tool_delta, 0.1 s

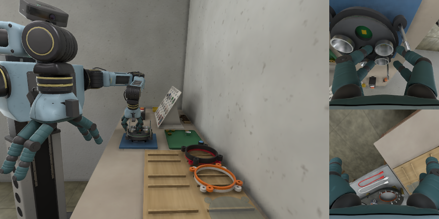R -204 189 346, 0 100 0, 45 0 90, 112, tips 19 -85 119, 19 84 120, -19 84 120, -19 -84 120. L -163 331 959, -8 93 36, -98 0 -22, 45, tips 18 31 131, 19 -31 131, -19 -30 131, -19 30 131. Base. Camera 422, 1 23 97, 100 -5 0

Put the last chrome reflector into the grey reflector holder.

R500500500t500500500i500501499m500501499r500499499 L498500495500500500501t500501500i500499500m500500500r500500500 B500500500
